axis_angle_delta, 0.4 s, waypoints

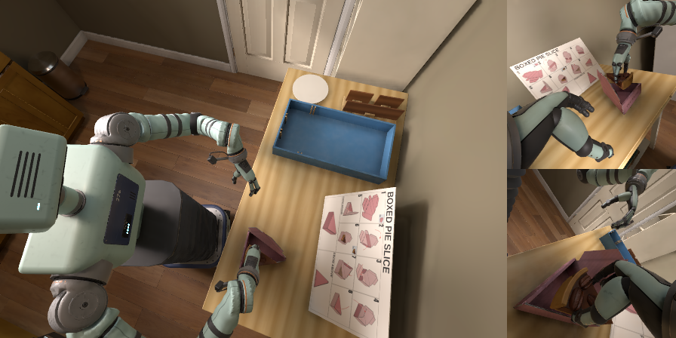R 464 -126 107, 13 -3 -99, 22 98 0, 35, tips 12 7 105, 13 70 106, 5 38 53. L 421 106 165, -24 -35 -91, -83 56 0, 61, tips 12 -3 104, 18 -76 105, 4 -76 105. Base. Camera 512 -114 971, -7 34 -94, 100 1 -6

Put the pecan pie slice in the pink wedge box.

right position: 0.2 1.0 -0.8; rotation: 0.15 -0.95 -0.26 0.2; gripper: 1.9; thumb: 0.1 0.9 -0.1; index: 0.1 -0.9 -0.1; middle: 0.0 0.0 0.0
left position: 0.0 0.0 0.0; rotation: -0.98 0.17 -0.04 0.1; gripper: 6.2; thumb: 0.0 0.0 0.0; index: 0.0 0.0 0.0; middle: 0.0 0.0 0.0
base: 0.0 0.0 0.0
